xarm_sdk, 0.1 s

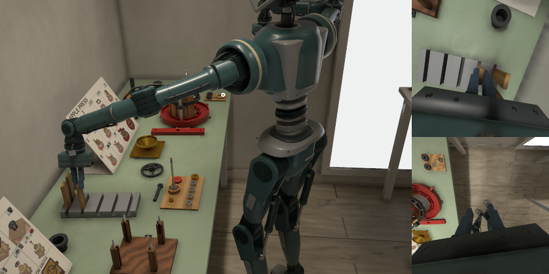R 422 -378 330, 0 -1 -100, -59 -81 1, 34. L 353 709 124, -22 22 -95, 71 71 0, 9. Base. Camera -795 1156 973, 63 -59 -51, -69 -72 -4
right.set_servo_cartesian([421.7, -378.1, 329.8, 179.6, -0.2, -35.9])
right.set_gripper_position(263)
left.set_servo_cartesian([352.6, 708.6, 124.1, 179.8, -18.2, 135.1])
left.set_gripper_position(70)
base.move(0.0, 0.0, 0.0)

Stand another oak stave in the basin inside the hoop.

left.set_servo_cartesian([353.8, 705.5, 150.7, 179.7, -18.2, 134.1])
left.set_gripper_position(0)
